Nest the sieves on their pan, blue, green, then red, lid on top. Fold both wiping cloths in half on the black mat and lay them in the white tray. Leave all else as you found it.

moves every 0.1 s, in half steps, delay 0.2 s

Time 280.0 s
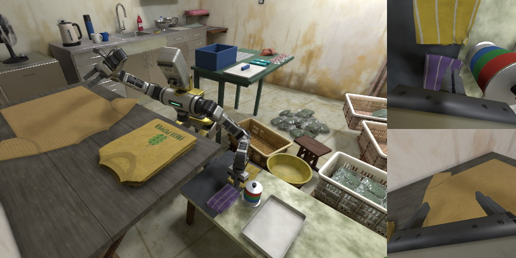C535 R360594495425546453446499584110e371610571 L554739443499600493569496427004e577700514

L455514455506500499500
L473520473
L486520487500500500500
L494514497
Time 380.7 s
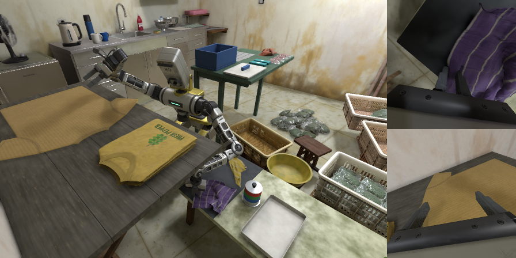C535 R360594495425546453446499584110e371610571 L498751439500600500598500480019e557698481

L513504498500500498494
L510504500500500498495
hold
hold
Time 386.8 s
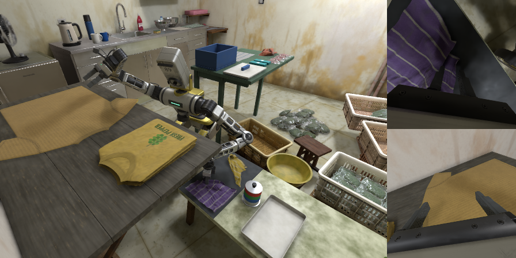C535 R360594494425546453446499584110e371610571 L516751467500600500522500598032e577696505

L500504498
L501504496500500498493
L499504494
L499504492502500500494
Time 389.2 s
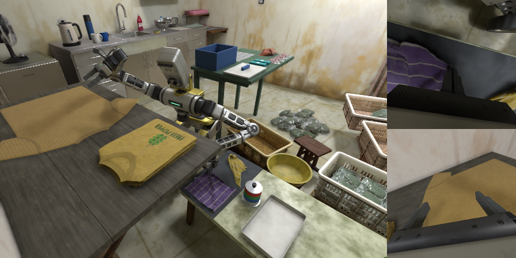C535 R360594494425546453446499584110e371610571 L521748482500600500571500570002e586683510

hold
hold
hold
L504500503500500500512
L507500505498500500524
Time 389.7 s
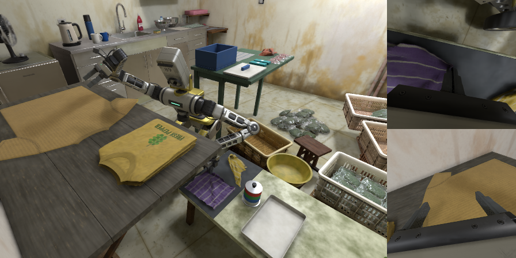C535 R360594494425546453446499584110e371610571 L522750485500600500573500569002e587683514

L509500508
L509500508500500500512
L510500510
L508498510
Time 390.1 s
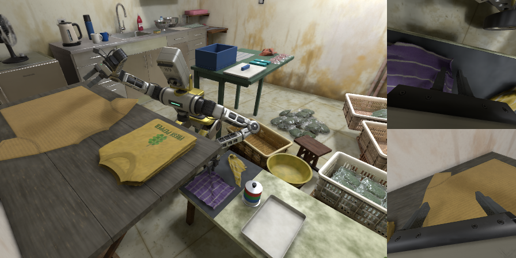C535 R360594494425546453446499584110e371610571 L524750486500600499573500569038e588682516

L500478502
L487456492500504500500
L466450475500522500500e491486429
L450460464500542500505
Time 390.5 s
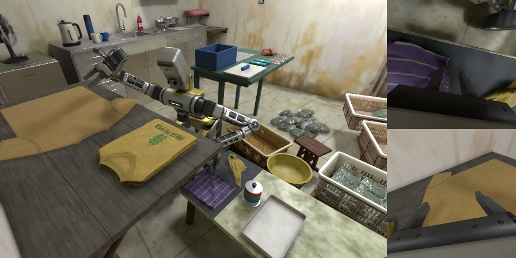C535 R360594494425546453446499584110e371610571 L524747487500600500573500568038e589681518

L450476464500550500500
L455488467500550500500e468474411
L458496466500552500500e463518446
L452498463500558500500e456554465
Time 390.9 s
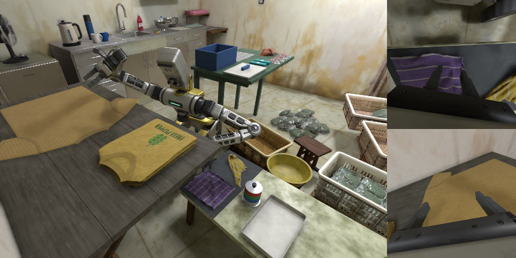C535 R360594494425546453446499584110e371610571 L515740480500600499590500543043e585676499

L446498464502562500505e449564468
L444496461500564500500
L444496461500566502503
L444498459500566502500
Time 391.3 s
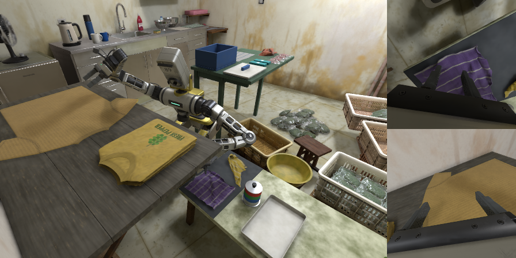C535 R360594494425546453446499584110e371610571 L504739472501600500600499501048e576684489

L444500459500566500500
L443502459500566500500
L448506464500560502504
L462514473498546502500
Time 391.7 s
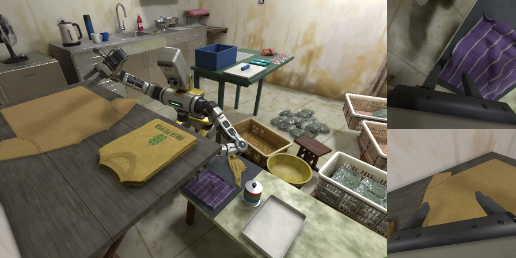C535 R360594494425546453446499584110e371610571 L492739464501600500588500453051e563693482

L477520483498532500500
L491516494500516500500
L498510498
hold
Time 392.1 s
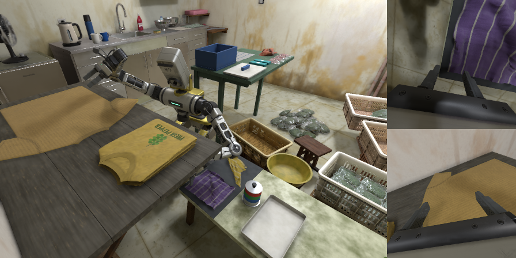C535 R360594494425546453446499584110e371610571 L485742458501600500569500428055e554696477

L500502500500500500500
hold
hold
L502514498500500500486
L505528497500500500480
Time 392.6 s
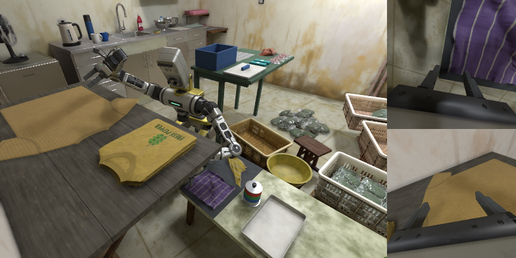C535 R360594494425546453446499584110e371610571 L485743458500600500569500427055e554696477

L506532499
L504528499
L502524498
L500518500
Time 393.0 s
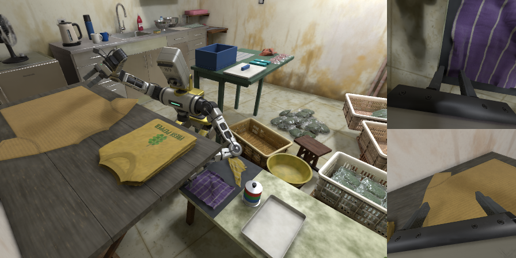C535 R360594494425546453446499584110e371610571 L486749458500600500569500427035e554697479

L500510500
L500504500500500500492
L502504498
L503504496500500502492
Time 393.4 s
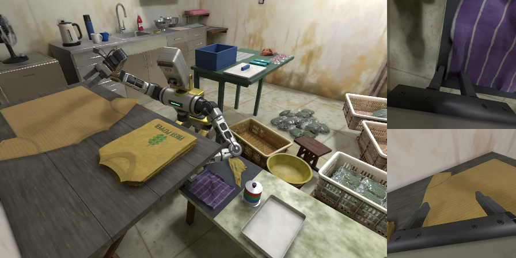C535 R360594495425546453446499584110e371610571 L486751458501600500569500427034e554698479

L505504495
L507504495502500500493
L510504492
L510504492500500500494
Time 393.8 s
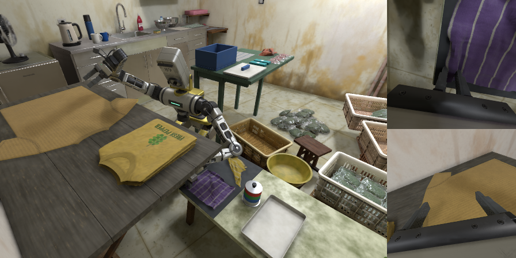C535 R360594495425546453446499584110e371610571 L487751457500600499569500427012e555697480

L510504492500500498494
L507504493500500498500
hold
hold
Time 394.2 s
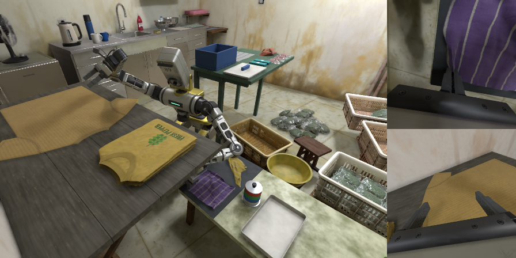C535 R360594495425546453446499584110e371610571 L488751456500600500568500427003e556697479

hold
L509484494
L517464485498500498500
L525448472496500497500
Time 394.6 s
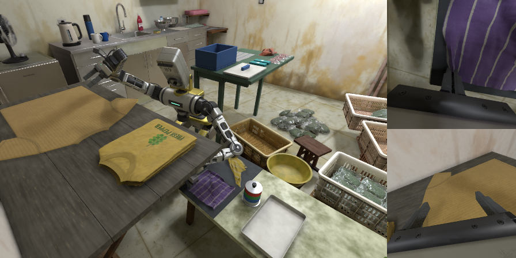C535 R360594495425546453446499584110e371610571 L488751455500600500568500427003e556696479

L534444461495500495500
L546450448493500493500
L556464439493500493500
L561484434493500493500
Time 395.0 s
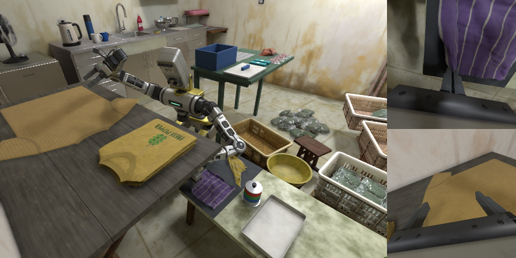C535 R360594494425546453446499584110e371610571 L493742450502600498568497427003e559691477

L561502434493500493500
L556518437493500495500
L551528446493500495500
L540536459
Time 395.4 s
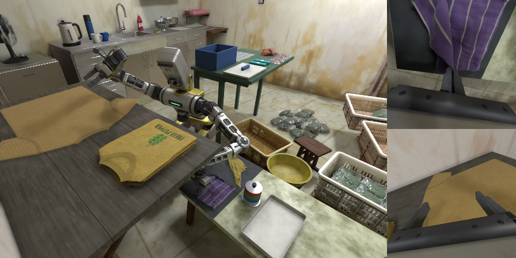C535 R360594494425546453446499584110e371610571 L507738434508599492568489428003e564684476

L530540469496500497500
L520540477
L515536483
L508522489
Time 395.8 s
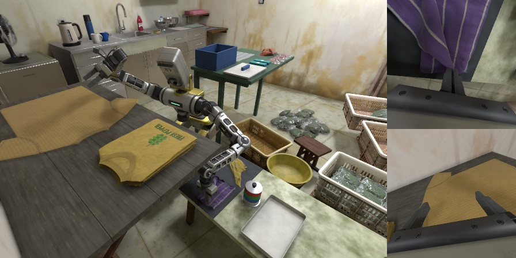C535 R360594494425546453446499584110e371610571 L515746426510599489568485428003e565683477

hold
hold
hold
L500498500500500500513
hold
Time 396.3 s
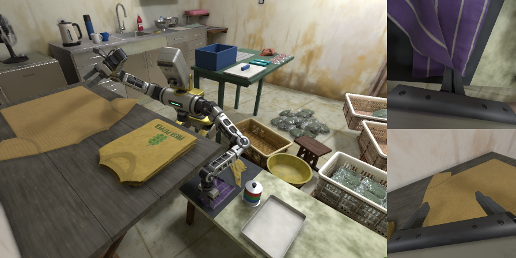C535 R360594494425546453446499584110e371610571 L517750424510599489568485428003e565685477

L500500500
hold
L510500492500500500517
L525498476
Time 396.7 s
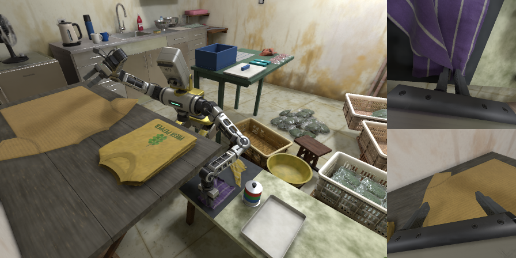C535 R360594494425546453446499584110e371610571 L517750424510599489568485428016e565685477

L531486467500500500504
L528466469
L518454493504490501506
L504450535510472502500
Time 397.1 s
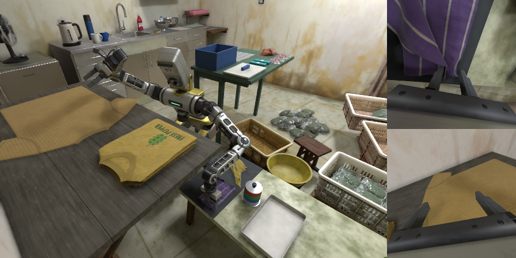C535 R360594494425546453446499584110e371610571 L521749419510599489568485428037e565684477

L491462570514456503503
L486482587518444503500
L485496595522438504504
L484500597524436504500
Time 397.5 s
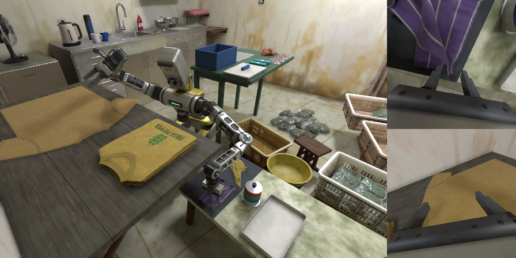C535 R360594494425546453446499584110e371610571 L522739425510599497580490441046e568679477

L484500599524434502503
L482502598524434504500
L482508584522444504500
L487518561518458503500
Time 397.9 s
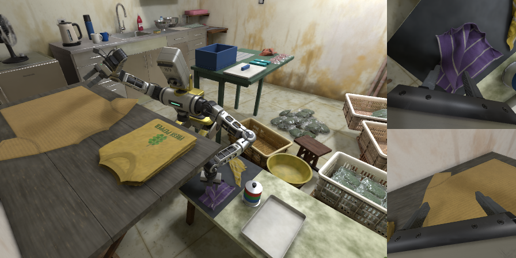C535 R360594494425546453446499584110e371610571 L520738443505599514597498477053e573676481

L493522537510472502500
L497516516504486501500
L499510504502496500503
hold
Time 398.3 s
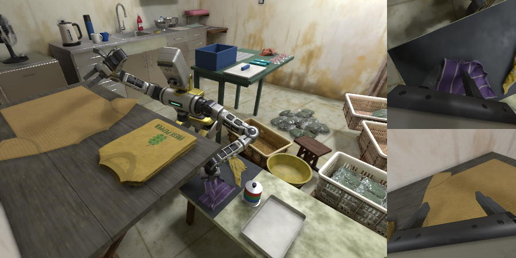C535 R360594494425546453446499584110e371610571 L516741460495596528599500517053e577673484

hold
hold
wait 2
L494516499500500500486
L488530498500500500479
